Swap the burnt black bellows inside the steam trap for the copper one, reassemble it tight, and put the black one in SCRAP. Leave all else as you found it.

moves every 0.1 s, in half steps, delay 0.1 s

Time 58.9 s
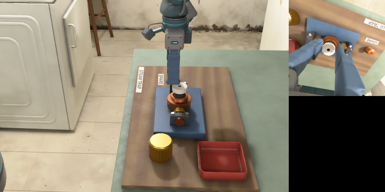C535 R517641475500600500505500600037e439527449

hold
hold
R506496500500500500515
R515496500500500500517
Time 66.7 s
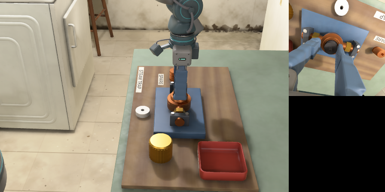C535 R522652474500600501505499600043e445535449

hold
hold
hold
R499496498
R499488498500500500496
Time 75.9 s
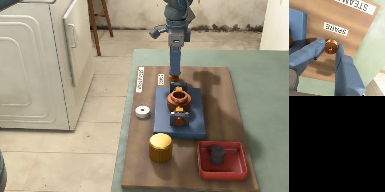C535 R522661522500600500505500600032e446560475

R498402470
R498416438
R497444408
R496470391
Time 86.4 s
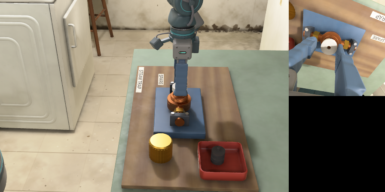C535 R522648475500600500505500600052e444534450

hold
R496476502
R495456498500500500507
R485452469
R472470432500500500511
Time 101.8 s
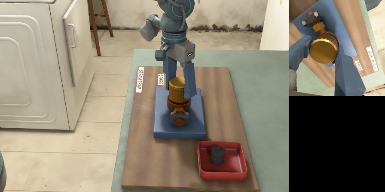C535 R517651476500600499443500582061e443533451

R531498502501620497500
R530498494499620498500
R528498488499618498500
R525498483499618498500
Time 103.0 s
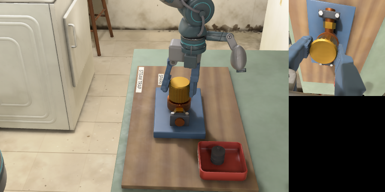C535 R528651468501600501596499470061e448538446

R494498492499518503500
hold
hold
R498498496499500503510
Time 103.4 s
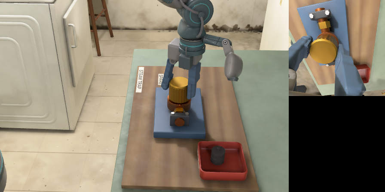C535 R528651467501600501587499450061e448538446

R500498496499498503508
R503498497501492502500
R503498501501478502500
R504496514500440500500
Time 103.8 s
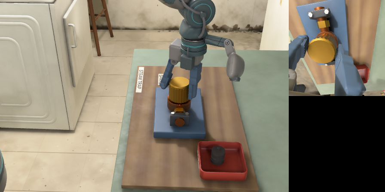C535 R529652466500600500588500453069e448539446

R504496526500400500500
R501496534502378499500
R494498533502374499500
R484498528502374499500
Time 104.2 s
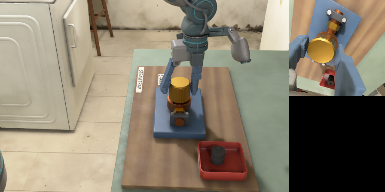C535 R529652472500600500595500530069e449541449

R477496527502374499500
R472496522502376499500
R468496517502376499500
R464496508502374499500
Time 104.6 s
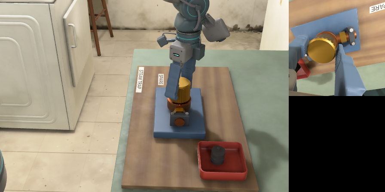C535 R525652477500600500548500588069e447539451

R462496503500374500500
R463496494500376500500
R465496489501376502500
R469498478501374502500
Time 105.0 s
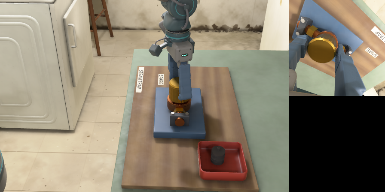C535 R518651478501600500463500593069e443534452

R473498472501374502500
R478498468500376500500
R484496468500376500500
R492496464500374500500
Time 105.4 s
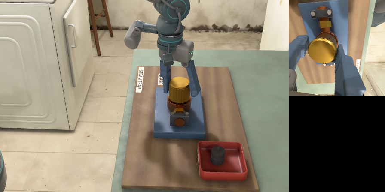C535 R514652472501600500405501531069e441530449

R500496463501374502500
R509498464500374500500
R515498468500378500500
R518498475500390500500
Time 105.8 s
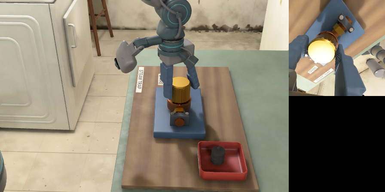C535 R515652466500600501415501447069e441529446

R517496484500410500500
R513496495499446498500
R504496500499480498460
R498498501500498500460
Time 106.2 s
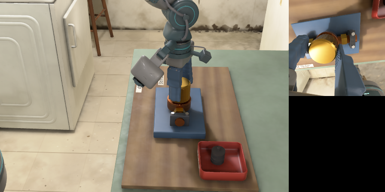C535 R518651463500600500454500411069e443531444

R497498499500502500460
R497498499500502500490
R496498500500506500490
R491498504500530500490
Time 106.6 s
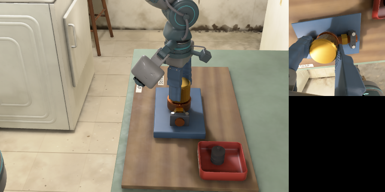C535 R518651463500600500453500411061e443531444

R486498508500560500500
R483498516500592500500
R482498520500610500500
R487498525500618500500
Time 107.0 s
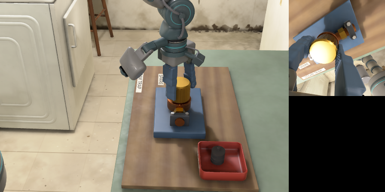C535 R515651466500600500418500443061e442530445

R492498527500618500500
R499498529501620502500
R503498529501620502500
R512498528501620502500
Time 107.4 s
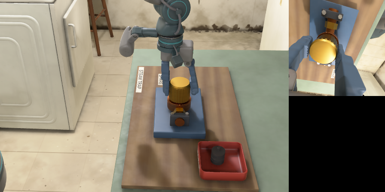C535 R514652471500600500403500522061e441530448

R516498524502618499500
R521498519502618499500
R526498515502620499500
R529498507502620499500
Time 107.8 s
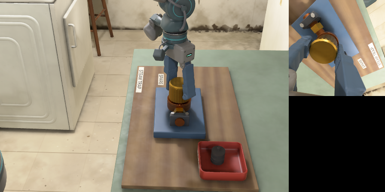C535 R518652477500600500461500592061e443534451

R531498502499620498500
R530498494499620498500
R530498488499620498500
R525498483499618498500
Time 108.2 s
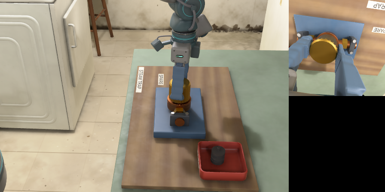C535 R524652477499600501543500590061e446538451

R523498477497618499500
R517498473497618499500
R513498469498620501500
R506498467498620501500
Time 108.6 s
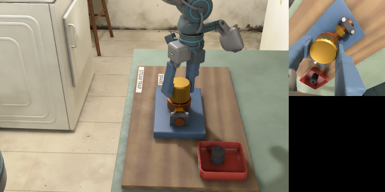C535 R528652473500600501592499539061e448540449

R499498466498616501500
R494498470496602502500
R492498475497584503500
R493498483499550503500
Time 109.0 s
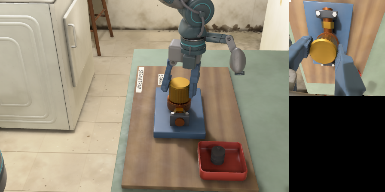C535 R528652467501600501591499458061e448538446

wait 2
R497498497
hold
R498498496501498502510
R498498496501498502508
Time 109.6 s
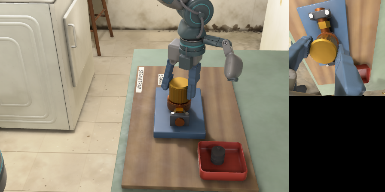C535 R528652466501600500587499450061e448538446

R500498496501494502500
R502498499500488500500
R506496508500460500500
R507496521500418500500
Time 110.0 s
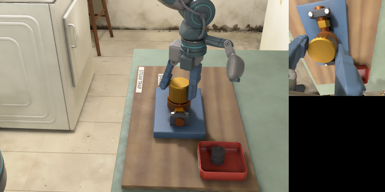C535 R528652466500600500588500453069e448539446

R502496530500388500500
R497498534502376499500
R487498531502374499500
R482498529502374499500
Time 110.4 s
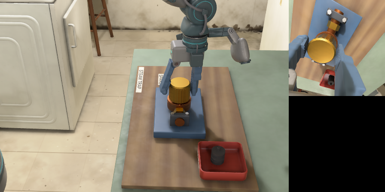C535 R529652472500600500595500530069e449541449

R476496525502374499500
R469496519502376499500
R466496512502376499500
R463496505500376500500
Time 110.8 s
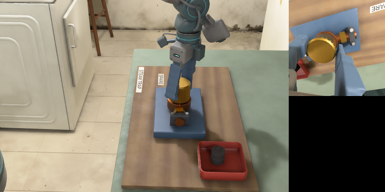C535 R525652477500600500548500588069e447539451

R462496498500374500500
R464496491501374502500
R467496483501374502500
R470496476501376502500
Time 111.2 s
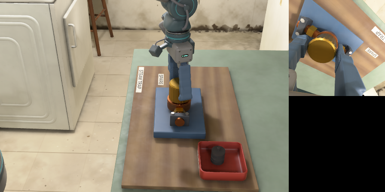C535 R518652478501600500463500593069e443534452

R475498471502376499500
R480498467500376500500
R490498465500374500500
R497496462500374500500
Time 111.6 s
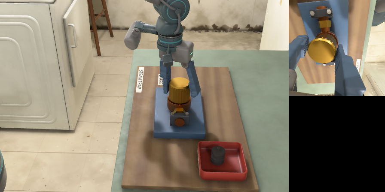C535 R514652472501600501405501531069e441530449

R504496464500374500500
R510496466500374500500
R517498473500384500500
R519498479500398500500
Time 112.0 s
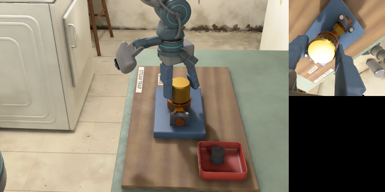C535 R515652466500600501415501447069e441529445

R515498489500428500500
R507496497499464498500
R500498500499490498460
R498496501499500498460
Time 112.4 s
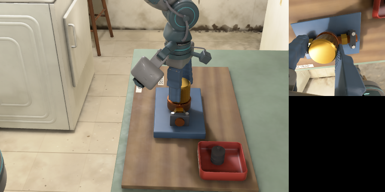C535 R518652463500600501454501411069e443531444

R497496499500502500460
R497496499500502500460
R497496499500500500490
R499496498500500500490
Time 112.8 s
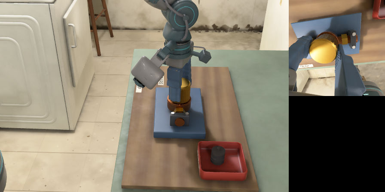C535 R518652463500600500454500411062e443531444

R496498500500518500490
R489498505500548500500
R483498511500580500500
R482498518500602500500
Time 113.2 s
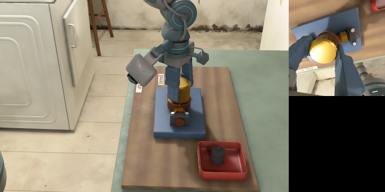C535 R517652464500600500437500423062e443531445

R484498524500616500500
R489498526500620500500
R496498528500620500500
R501498528501620502500
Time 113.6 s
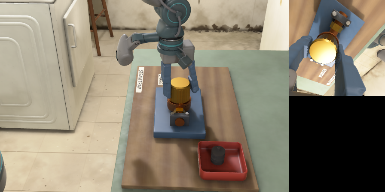C535 R514652469501600500400501492061e441529447

R509498527501620502500
R514498524500620500500
R519498520500620500500
R524498516502620499500
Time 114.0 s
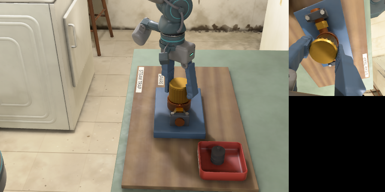C535 R516652475500600499427500569061e442532450

R526498511502620499500
R528498504501620497500
R530498498499620498500
R529498492499620498500
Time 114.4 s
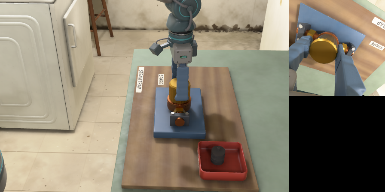C535 R521652477499600500503500600061e445536451

R526498485499620498500
R524498479499620498500
R520498474497620499500
R514498470498620501500
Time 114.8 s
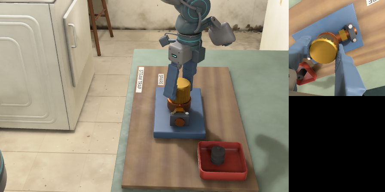C535 R527652475500600501577500564061e447540450

R507498471498612501500
R501498471498602501500
R498498475498588501500
R495498478498576501500
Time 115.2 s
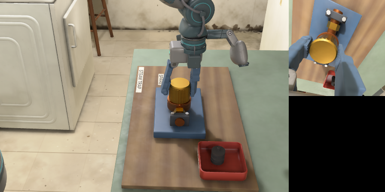C535 R529652470501600501600499493061e448540447

R492498482499562503500
R491498484499554503500
R493498488499540503500
hold
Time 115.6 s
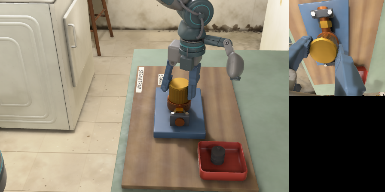C535 R528652466501600501589499454061e448538446

hold
hold
R497498497501516502500
R495498493501528502500
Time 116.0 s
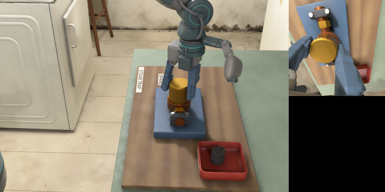C535 R527652466501600500587499450061e448538446

R495498493499524503500
R496498495499516503500
hold
hold
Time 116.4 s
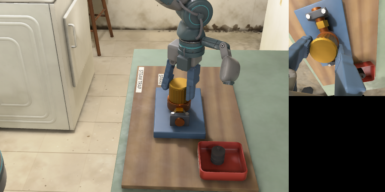C535 R527652465501600500581500442061e448538445

R499498498501508502510
hold
R501498497
R500496496499504503506
R500478494
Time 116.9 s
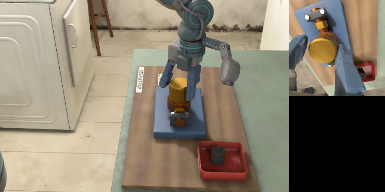C535 R528652465500600501580500440071e448538445

R500456494500502500503
R500426496
R495406498500500500505
R478400500
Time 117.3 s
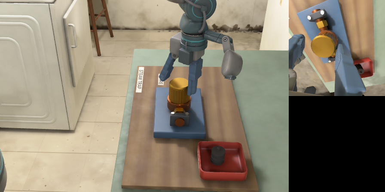C535 R528645465500600500579500439076e446535444

R455408501500500500504
R425432503
R406454504500500500503
R396472504
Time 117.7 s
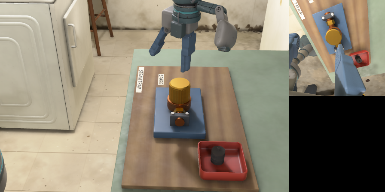C535 R520627465500600500579500439085e436522443

R400480505
R418486501
R441488503
R468492500
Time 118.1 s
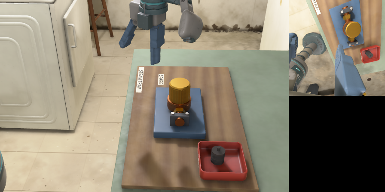C535 R501623466501600500579499439088e423510442

hold
hold
hold
hold
